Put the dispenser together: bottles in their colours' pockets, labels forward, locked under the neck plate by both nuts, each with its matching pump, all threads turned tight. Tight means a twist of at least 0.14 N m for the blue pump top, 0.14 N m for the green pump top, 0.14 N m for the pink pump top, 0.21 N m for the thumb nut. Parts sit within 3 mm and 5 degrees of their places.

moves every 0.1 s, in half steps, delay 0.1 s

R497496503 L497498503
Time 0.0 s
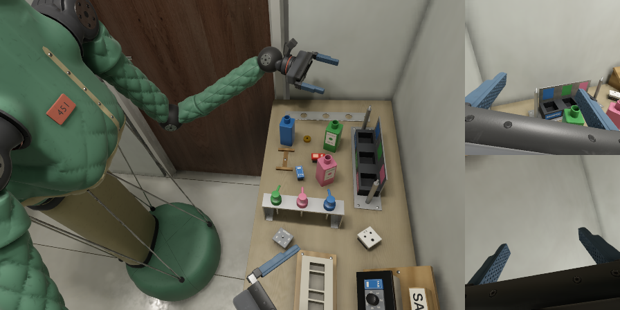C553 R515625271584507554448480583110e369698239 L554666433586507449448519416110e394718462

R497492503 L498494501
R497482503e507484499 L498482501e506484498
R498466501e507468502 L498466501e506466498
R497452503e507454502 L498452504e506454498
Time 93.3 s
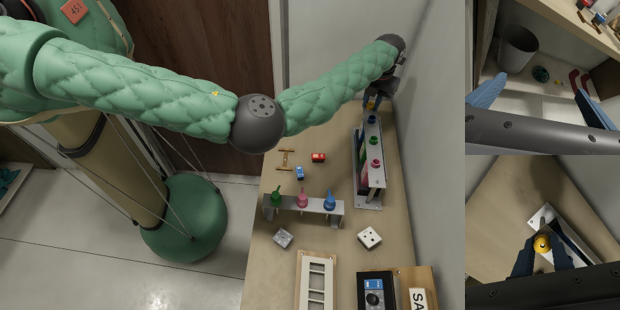C553 R585692419500600500568500426026e491607339 L459737452575544450462467414110e300668485

R497496500500612500500
R496496501500614500500e497518515
R496496501500612500500
R496496501500596500500
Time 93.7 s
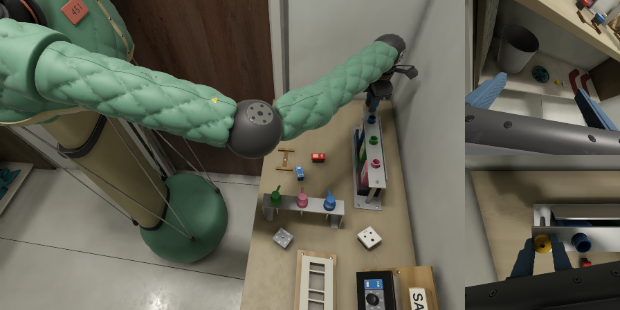C553 R585692419500600500493500400026e490610340 L459737452575544450462467414110e300668485

R496496501500578500500
R496496501500544500500
R496496501500518500500
hold
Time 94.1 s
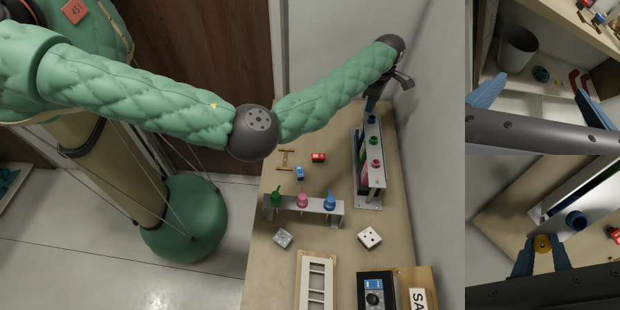C553 R585692419500600500443500418026e489613340 L459737452575544450462467414110e300668485

hold
R497496503500540500500e503500516
R497496503500580500500
R497496503500600500500
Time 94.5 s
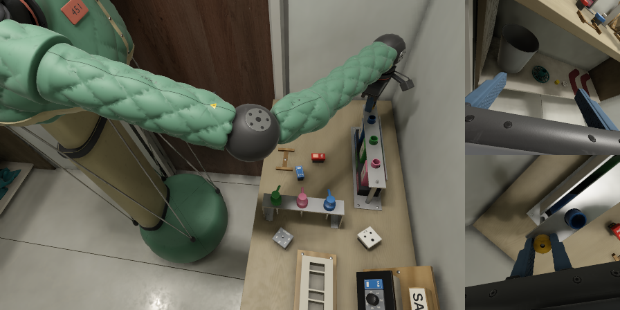C553 R585692419500600500433500426026e489613340 L459737452575544450462467414110e300668485

R497496503500600500500e495518517
R497496503500602500500
R497496503500600500500
R497496503500590500500e497514518
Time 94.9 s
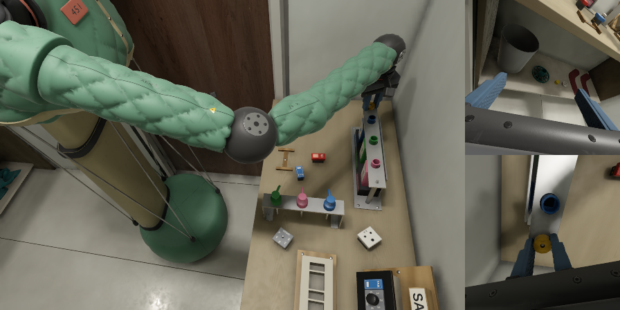C553 R585692419500600500401500488026e487616341 L459737452575544450462467414110e300668485

R497496503500576500500
R497496503500546500500
hold
hold
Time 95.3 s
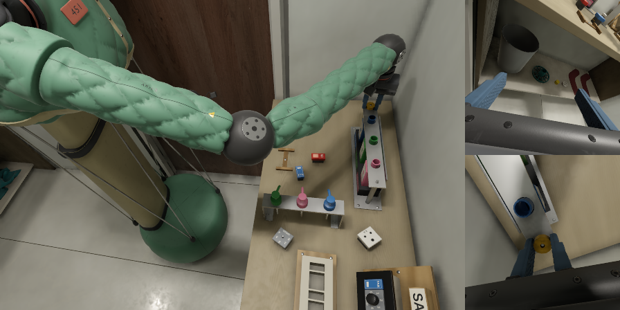C553 R585692419500600500408500539026e486619342 L459737452575544450462467414110e300668485

hold
R498496501500494500513
R498496501500480500500
R498496501500446500500
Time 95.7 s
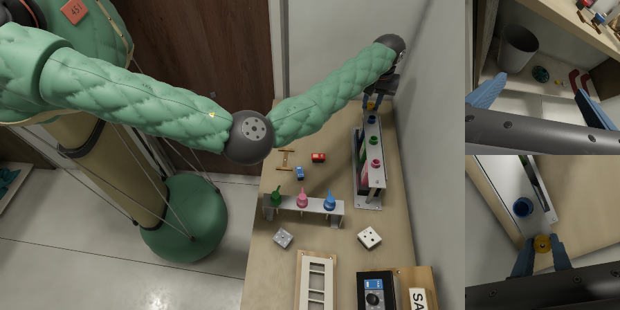C553 R585692419500600500407500537026e486619342 L459737452575544450462467414110e300668485

R498496501502414499500e511482504
R497496500500398500500
R499494498500394500500
R496496501501394502500e511480507
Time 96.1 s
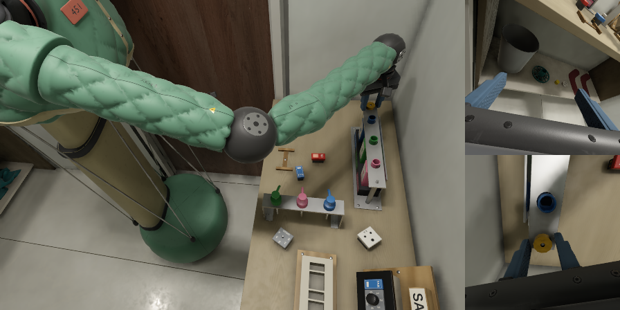C553 R585691419500600499403500478039e487616341 L459737452575544450462467414110e300668485

R497498500500394500500
R499496498500394500500
R497498500500394500500e509484508
R497496500500394500500
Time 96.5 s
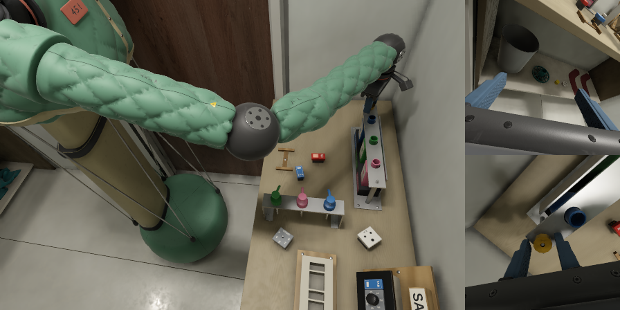C553 R585692419500600500445500417039e489613341 L459737452575544450462467414110e300668485

R497496500500394500500
R497496500501392502500e509484511
R497496500501398502500
R499494498500434500500
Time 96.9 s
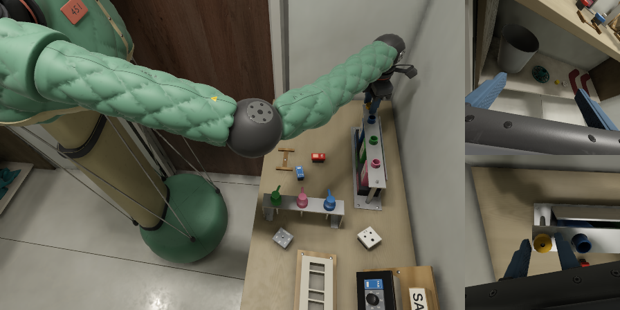C553 R585692419500600500517500401039e490609340 L459737452575544450462467414110e300668485

R497496500
hold
R497496500500500500500
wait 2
R498498501500508500482
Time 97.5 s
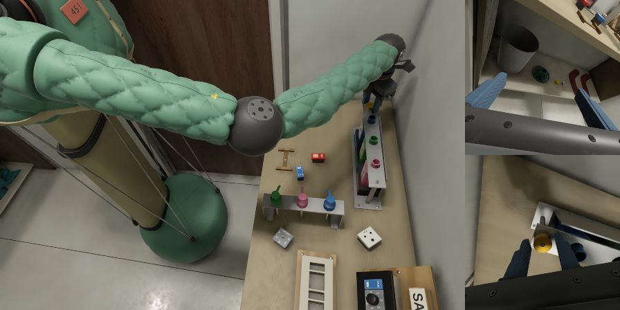C553 R585691419500600500536500407039e491608340 L459737452575544450462467414110e300668485

R498498501500516500500
R497496500500516500500
R497496500500512500500
hold
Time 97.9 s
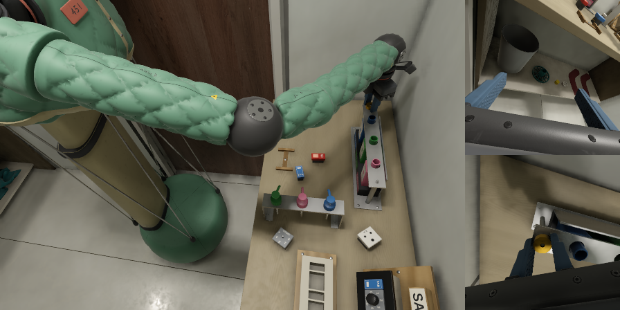C553 R585692419499600500528500404027e491608340 L459737452575544450462467414110e300668485

hold
R497496500500542500490
R497496500499582498500e499510511
R497496500499602498500
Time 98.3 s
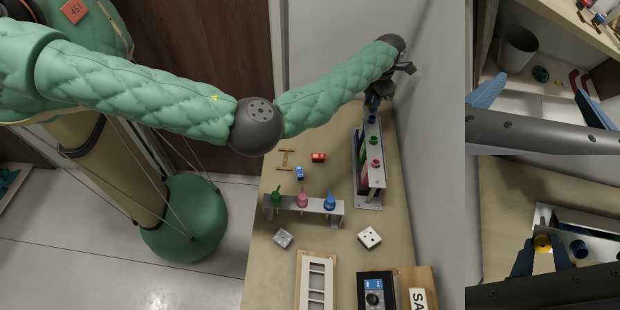C553 R585692419499600500517500402028e490609340 L459737452575544450462467414110e300668485

R498496501502602499500
R498498501502592499500e496514514
R496498501500576500500
R496498501500546500500
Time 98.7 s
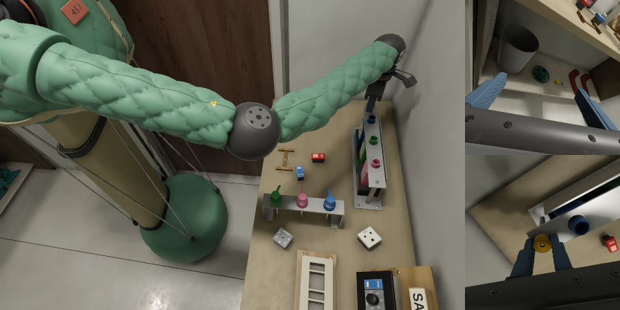C553 R585691419500600500450500414026e489612340 L459737452575544450462467414110e300668485

R498498501500518500490
R498498501500504500500
hold
hold
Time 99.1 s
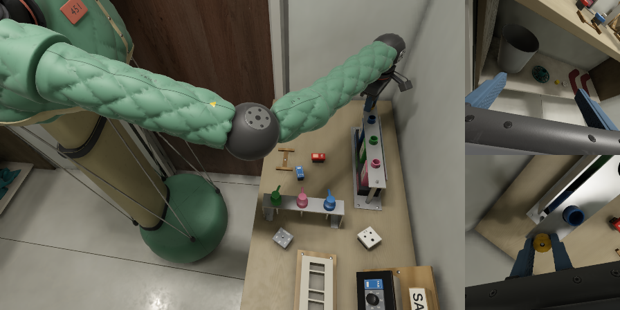C553 R585691419500600500434500425027e489612340 L459737452575544450462467414110e300668485

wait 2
R497498500500540500500
R497498500500578500500
R497498500500598500500e496516514
R497498500499596498500
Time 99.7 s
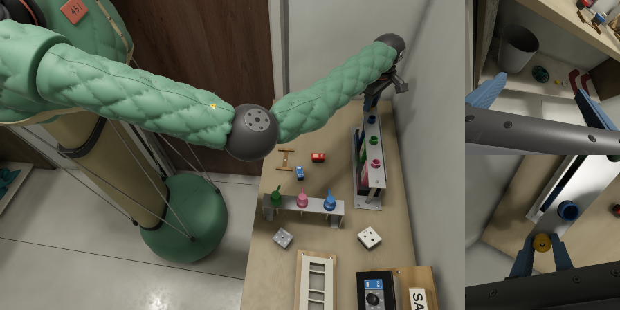C553 R585692419499600500417500444028e488614341 L459737452575544450462467414110e300668485

R499496498499588498500
R497496500500574500500
R497496500500548500490e500506513
R497498500500520500490
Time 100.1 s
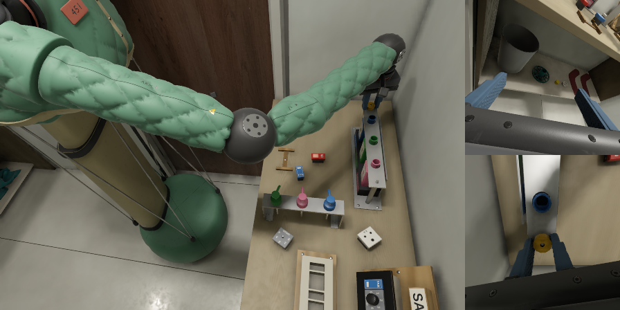C553 R585692419500600500400500502028e487617342 L459737452575544450462467414110e300668485

R497498500500504500490
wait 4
R497496500500500500519
hold
hold
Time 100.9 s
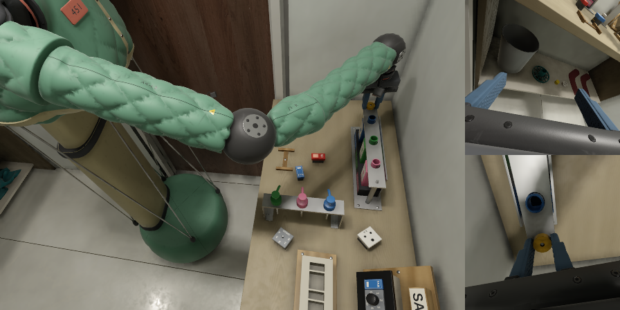C553 R585692419500600500401500511027e487617342 L459737452575544450462467414110e300668485

hold
hold
hold
R497490500
R497480500
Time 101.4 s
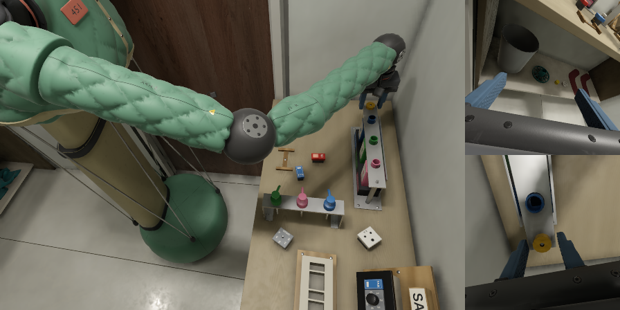C553 R585691419500600500401500511046e487617342 L459737452575544450462467414110e300668485

R499470498
R496468498
R490470490500498500500
R477472478500494500500
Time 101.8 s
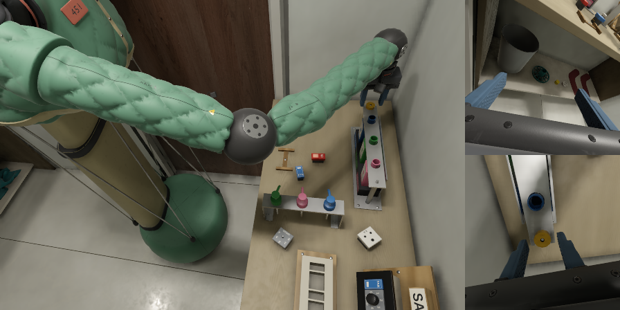C553 R585687419500600500401500511046e487616340 L459737452575544450462467414110e300668485

R462472456500486500500
R445470436500476500500e476494416
R436470421500468500500e469488399
R432474413501464502500e462488397
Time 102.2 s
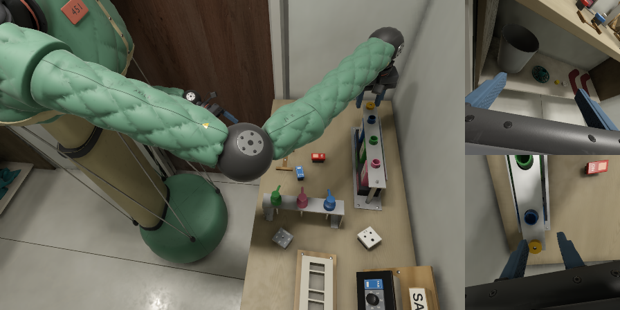C553 R578682411500600500400500501046e484615327 L459737452575544450462467414110e300668485

R431482409501464502500e456492399
R429486406500464500500e449490397
R428490409498464501500e449488405
R431492406498462501500e446486408
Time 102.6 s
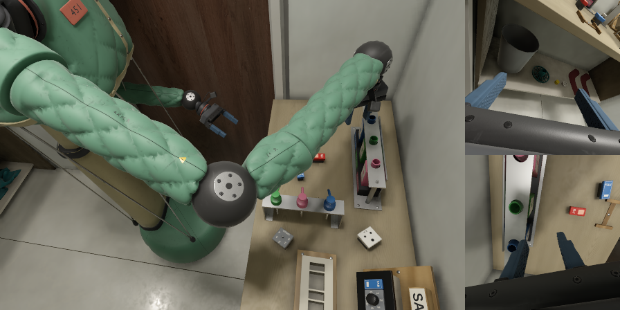C553 R564678393501600500403501476046e475612304 L459737452575544450462467414110e300668485

R433496405500462503500e441486411
R432498403501462502500e436484412
R433502408501464502500e436482418
R433504405498462501500e433480421
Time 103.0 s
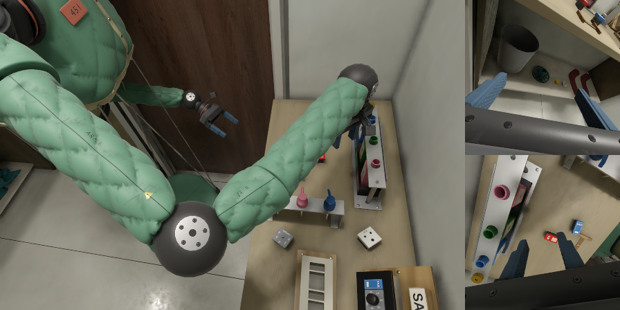C553 R551677373500600500413500451046e462609284 L459737451575544450462467414110e300668485

R436506408498464501500e434478428
R436508405500464500500
R437512407500464500500
R436512405500464500500
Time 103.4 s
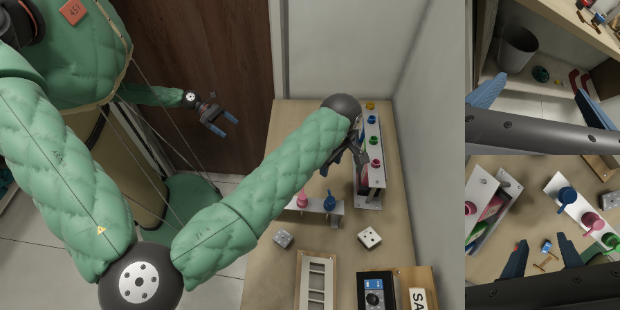C553 R537679353500600500429500430046e447604267 L459737451575544450462467414110e300668485

R437512407498464501500
R436516405498462501500e426468444
R439518406498462501500
R439518406501464502500
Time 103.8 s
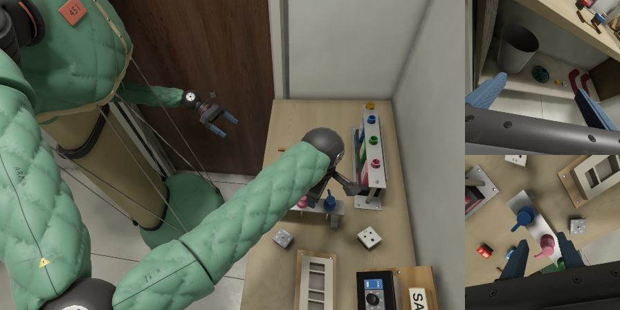C553 R525683333500600500450500413046e431599254 L459737451575544450462467414110e300669485

R440520407501464502500
R439520406500464500500
R437522404500462500500
R441522406500464500500
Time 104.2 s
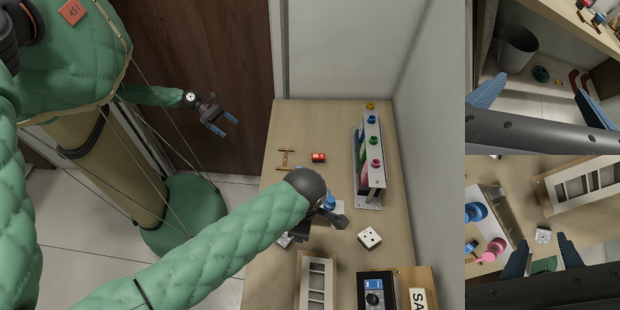C553 R512687312500600500474500403046e414593245 L459737451575544450462467414110e300669485

R441526406498464501500e436466472
R441526406500464500500
R443526407500464500500
R443528405499464498500
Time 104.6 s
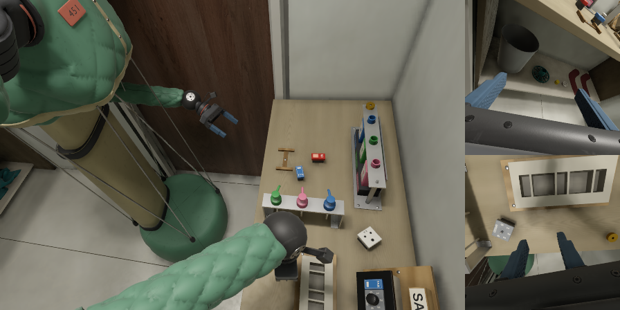C553 R501693293500600501501501400046e400586239 L459737451575544450462467414110e300669485

R443530405499462498500
R446530408500464500500
R444532409498464501500
R446534408498464501500
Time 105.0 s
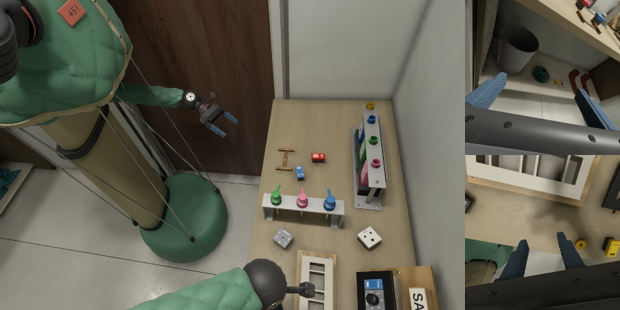C553 R488701270500600501530501405046e385580235 L459737451575544450462467414110e301669485

R449532415500466500500
R454530424500468500500
R464524439499476498500
R477518462499484498500
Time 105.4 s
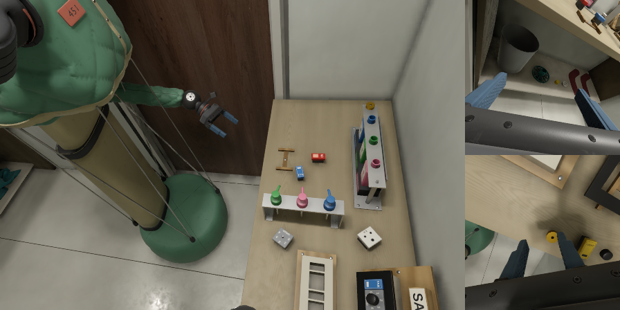C553 R479707254500600500549501413046e380577234 L459737451575544450462467414110e301669485

R489508483500492500500
R493500495
hold
hold
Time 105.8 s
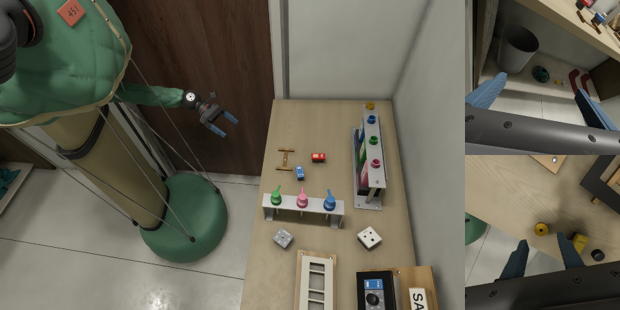C553 R476710249500600501556501417046e378577233 L459737452575544450462467414110e301669485

hold
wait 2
R499496506
hold
hold
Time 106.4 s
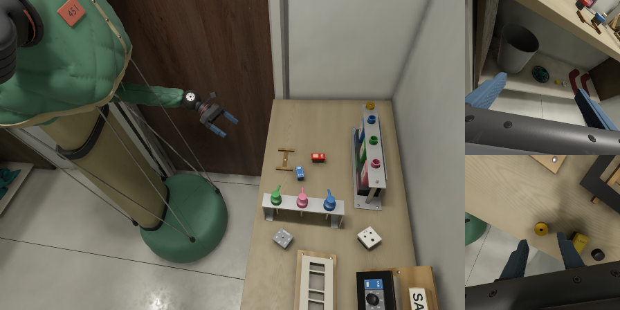C553 R476710249500600500556501417046e379577233 L459737451575544450462467414110e301669485

hold
R500506503
R500518503
R500534503e522520505
R500544503e528520506
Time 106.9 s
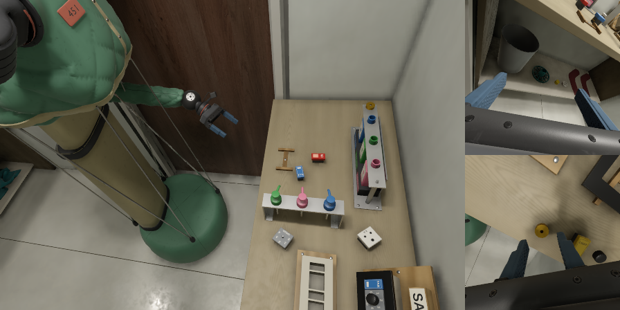C553 R476712249500600500556501417046e380578234 L459737452575544450462467414110e301669485

R501544504e526524507
R500534503
R495524504
R497516503
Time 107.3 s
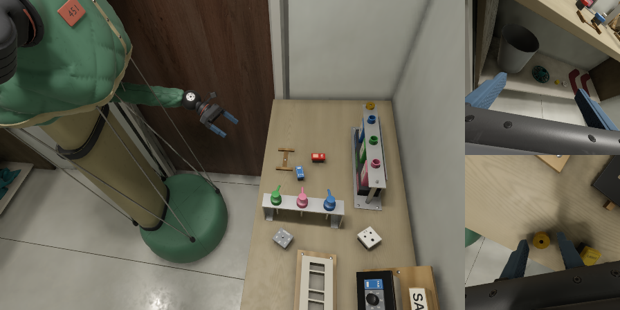C553 R477721249499600501556501417046e384582235 L459737451575544450462467414110e301669485

hold
hold
hold
R498496501499500498474
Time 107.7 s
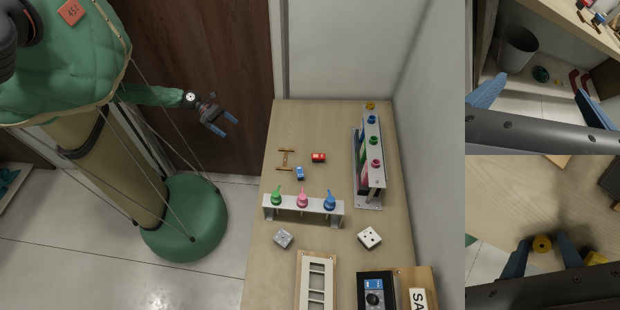C553 R476724249500600500556501417046e385583235 L459737452575544450462467414110e301669485

hold
hold
hold
hold
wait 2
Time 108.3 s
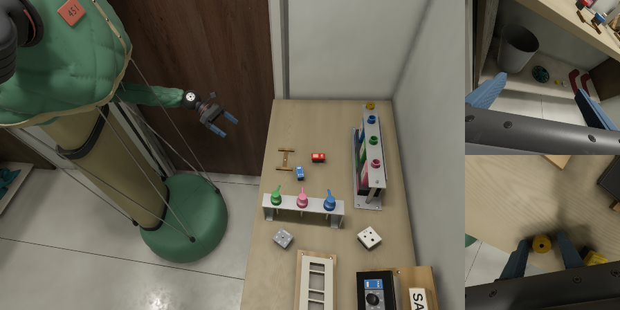C553 R476724249500600500556500417046e385583235 L459737452575544450462467414110e301669485

hold
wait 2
R500492503
R500484503500500500490
R502476506
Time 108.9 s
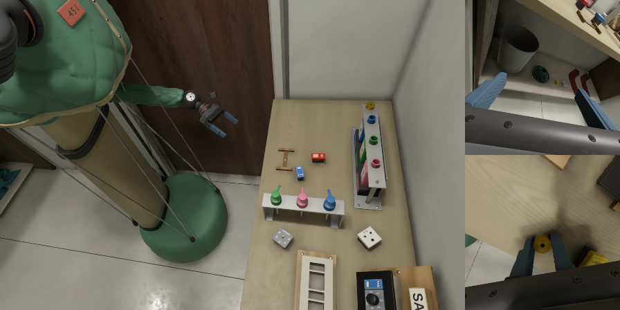C553 R476724249500600500556500417027e385583235 L459737451575544450462467414110e301669485

R509474511
R524472527500496500500
R541466544500492500500
R556460560498488501500
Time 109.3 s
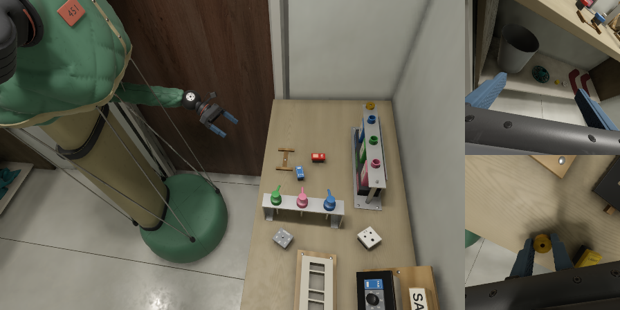C553 R479719252500600500557500418027e385582235 L459737452575544450462467414110e301669485

R568456571498484501500
R576456577500480500500
R576456577500482500500
R572458578500482500500e564520518
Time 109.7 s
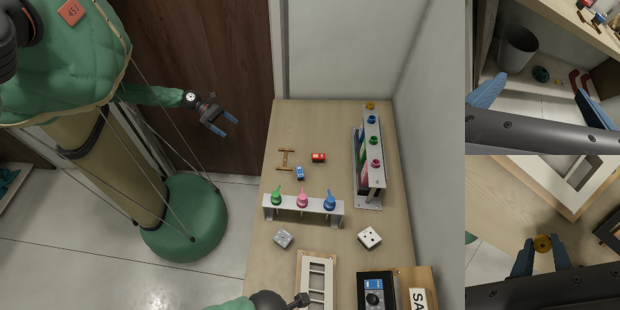C553 R493711265500600500565500424027e392585237 L459737452575544450462467414110e301669485

R574458582500482500500e568516520
R574460579500482500500
R573462580500482500500
R575462583500480500500
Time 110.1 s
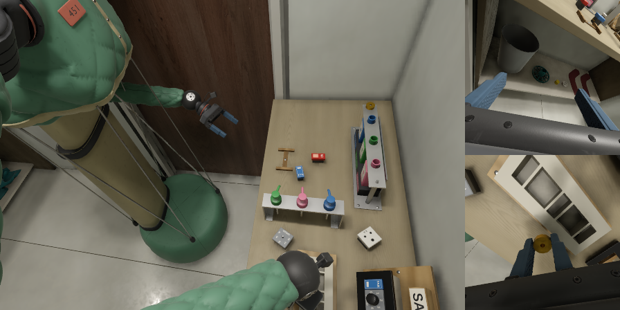C553 R508704281499600500574500433027e405589241 L459737451575544450462467414110e300669485

R574464582500482500500
R576464580500482500500
R574466582499482498500e581514540
R575464583500480497500
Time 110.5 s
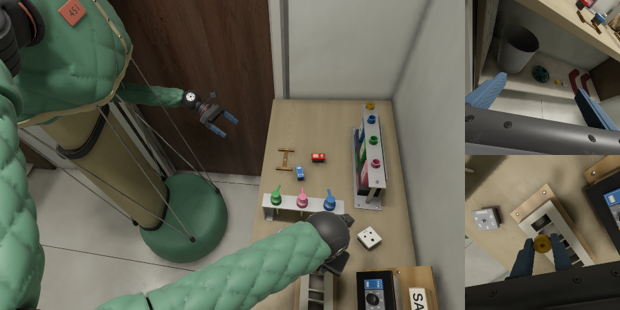C553 R524697298499600500583501444027e420593247 L459737452575544450462467414110e300669485

R574466582502482499500
R573468583500482500500
R575468586500482500500
R574468584500480500500
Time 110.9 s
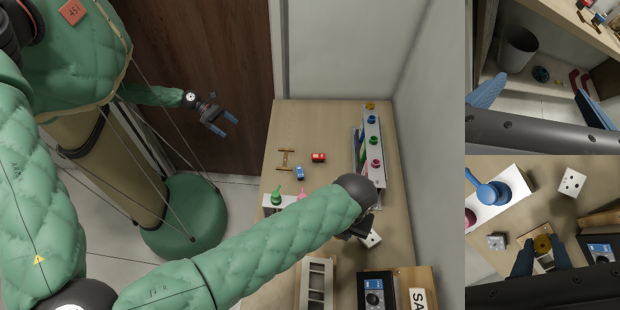C553 R540691315499600500590500456027e436596256 L459737452575544450462467414110e300669485

R575470583500480500500e585504563
R574470582499482498500e584498566
R575470586499482498500
R571474581499482498500
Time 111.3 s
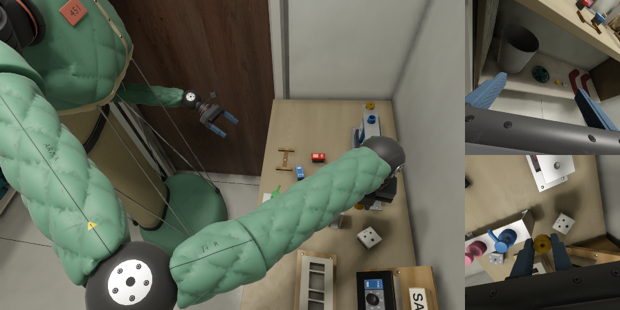C553 R555685332499600500595501468027e452596268 L459737452575544450462467414110e300669485

R561480572500484500500
R551482559502488499500
R532488539500492500500
R515494521
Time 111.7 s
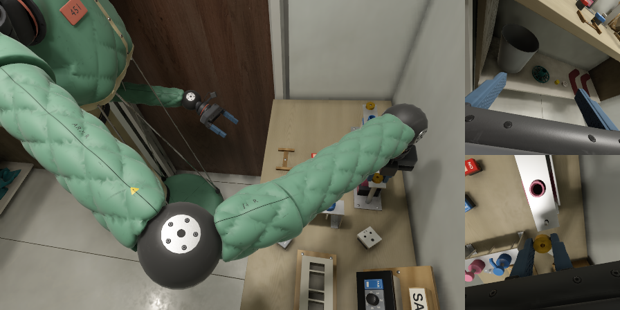C553 R569682346499600500598501479027e465597281 L459737452575544450462467414110e300668485

R503496507499498498500
hold
R497496503
hold
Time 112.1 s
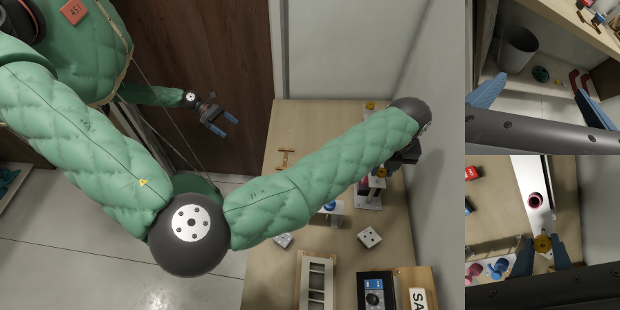C553 R571681349500600499598500481027e467597284 L459737451575544450462467414110e300668485

R498502504
R498510501
R498518501
R498524501
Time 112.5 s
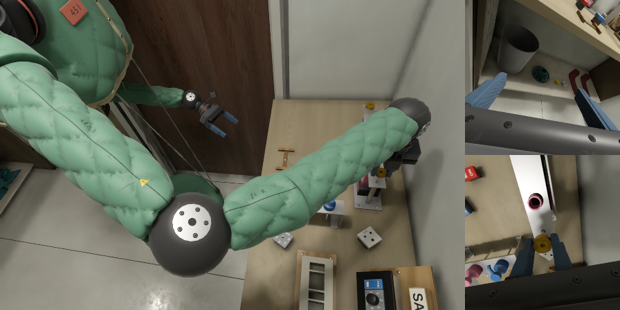C553 R571683349500600499598500481027e467598284 L459737452575544450462467414110e300668485

R498526501
R498520501
R498512501
R497508503e509502511
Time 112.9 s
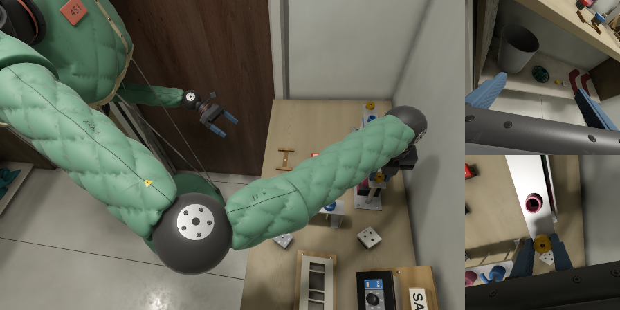C553 R571688349500600499598500481027e467601286 L459737451575544450462467414110e300668485

R498510504
R500508503
R498506504
hold
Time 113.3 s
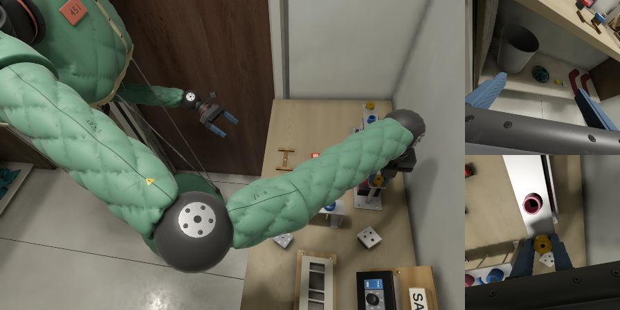C553 R571691349499600499598500481027e468601286 L459737451575544450462467414110e300668485

hold
R500500503500546500500
R500500503500592500500
R498500501499614498500e499520508
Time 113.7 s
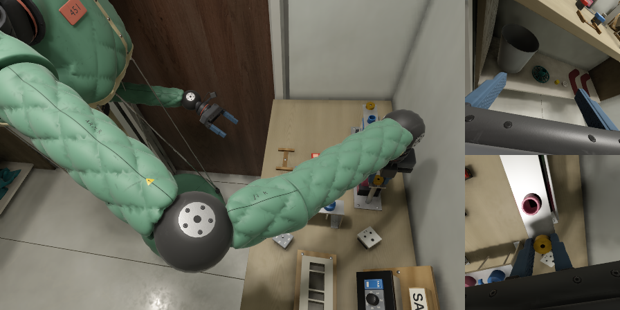C553 R571691349499600499595500470026e467602287 L459737451575544450462467414110e300668485

R498500501499616498500
R498500501499620498500
R497500503499618498500e499520511
R497500503499618498500
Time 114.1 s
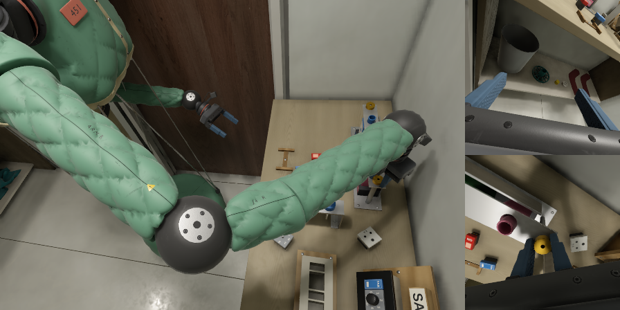C553 R572691349499600500543500410026e466606287 L459737452575544450462467414110e300669485

R497500503499616498500
R495500504499616498500e499522511
R495500504499618498500
R495498504500618500500
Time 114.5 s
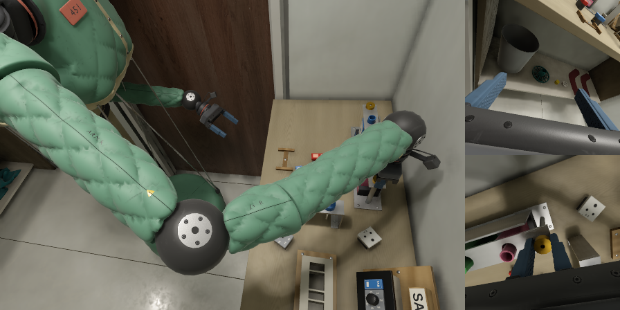C553 R572691348500600499463499407026e465609287 L459737451575544450462467414110e300668485

R495498504500620500500e497526513
R495498504500620500500
R495498507500620500500
R495498507499616498500e497526515
